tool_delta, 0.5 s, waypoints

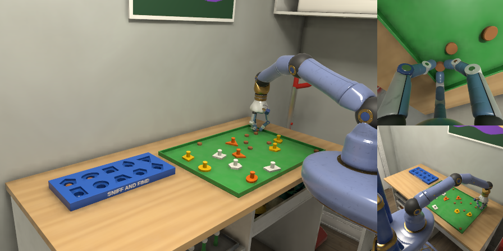R 370 530 1560, 0 100 1, -95 0 31, 18, tips 0 -18 146, 15 8 146, -14 8 146. Base. Camera 553, 2 32 95, 100 -5 0

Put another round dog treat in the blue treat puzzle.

R499500453500500500485t500503499i496497498m504498498 B500500500
